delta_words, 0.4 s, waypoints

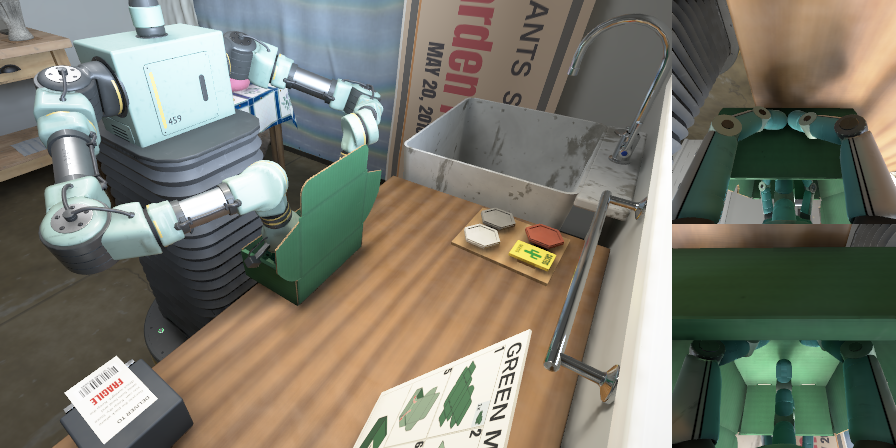R -87 570 622, 17 96 21, -40 -13 91, 35, tips 0 -25 146, 22 13 146, -22 13 147. L -1 565 749, -23 93 -29, 97 19 -14, 18, tips 0 13 143, 9 -1 141, -25 -14 146. Base. Camera 1362, 0 60 80, 100 0 0

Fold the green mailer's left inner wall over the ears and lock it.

R left 1 down 13 tipaway 0 open 16t500492503i518499504m500500500 L right 2 up 7 tipnear 3 tipleft 2 close 18t500489495i485505493m526515487 B500500500
